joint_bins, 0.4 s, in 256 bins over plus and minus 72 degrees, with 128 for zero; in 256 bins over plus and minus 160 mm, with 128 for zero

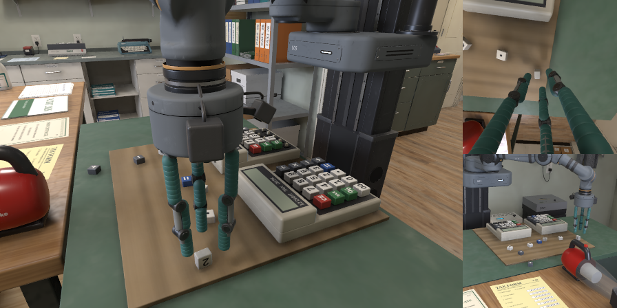R joints -9 -36 77 40 -21 75 -25, 576 390 67, 0 1 -100, -75 66 1, 40. Torso joints 884. Camera 663 676 328, -37 -83 -43, -91 41 0

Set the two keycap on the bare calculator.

124 132 128 130 129 125 56 80 128
